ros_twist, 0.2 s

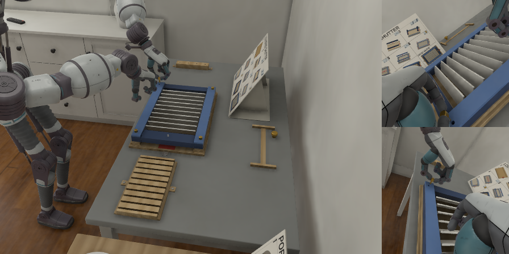R 624 -46 924, 0 -1 -100, 47 88 -1, 29, tips 24 24 134, 24 93 136, 9 55 93. L 630 202 882, 5 -5 -100, -97 22 -6, 1, tips 23 -42 133, 27 -71 135, 9 -56 79. Base. Camera 1044 -1325 1736, -13 80 -59, 99 17 0

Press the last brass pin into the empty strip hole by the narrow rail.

right_twist: {linear: {x: 0.000, y: 0.000, z: 0.000}, angular: {x: 0.00, y: 0.00, z: 0.00}}
right_gripper: {position: 0.030}
right_thumb: {thumb_x: 0.000, thumb_y: 0.000, thumb_z: 0.000}
right_index: {index_x: 0.000, index_y: 0.000, index_z: 0.000}
right_middle: {middle_x: 0.000, middle_y: 0.000, middle_z: 0.000}
left_twist: {linear: {x: -0.002, y: 0.006, z: -0.005}, angular: {x: 0.00, y: 0.00, z: 0.00}}
left_gripper: {position: 0.000}
left_thumb: {thumb_x: 0.000, thumb_y: 0.000, thumb_z: 0.000}
left_index: {index_x: 0.000, index_y: 0.000, index_z: 0.000}
left_middle: {middle_x: 0.000, middle_y: 0.000, middle_z: 0.000}
cmd_vel: {linear: {x: 0.000, y: 0.000}, angular: {z: 0.00}}
